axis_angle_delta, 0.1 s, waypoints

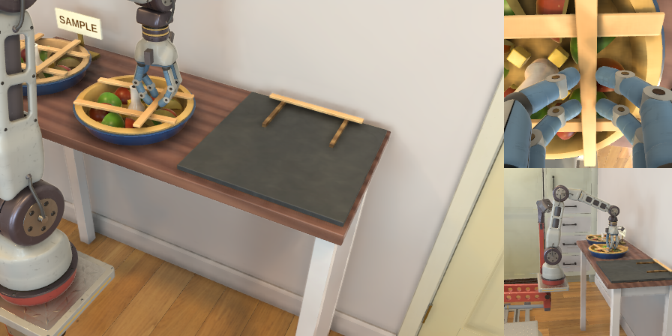R 731 -47 74, -2 -1 -100, 19 -98 1, 14, tips 18 -15 147, 18 15 147, -18 15 147, -18 -15 147. Base. Camera -177 -669 683, 75 30 -60, 42 -91 7

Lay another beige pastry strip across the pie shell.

position: 0.0 0.0 -0.5; rotation: 0.54 -0.47 0.70 0.1; gripper: 1.6; thumb: 0.0 -0.1 0.0; index: 0.0 0.2 0.0; middle: 0.0 0.1 0.0; ring: 0.0 -0.1 0.0
base: 0.0 0.0 0.0
